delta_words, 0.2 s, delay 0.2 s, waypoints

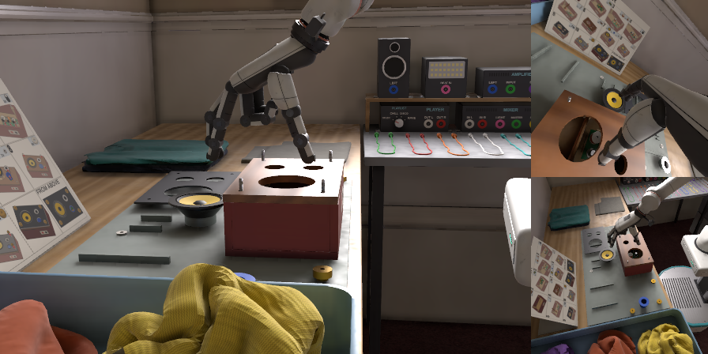R -12 204 1060, 0 100 0, -95 0 31, 136, tips 22 -16 175, 33 149 177, 9 149 178, -14 57 96, -30 55 88. Base. Camera 347, 0 23 97, 100 2 0

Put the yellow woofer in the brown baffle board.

R left 21 up 5 away 7 cw 2 close 11t500510501i500490501m500491500r500500498l501501496 B500500500
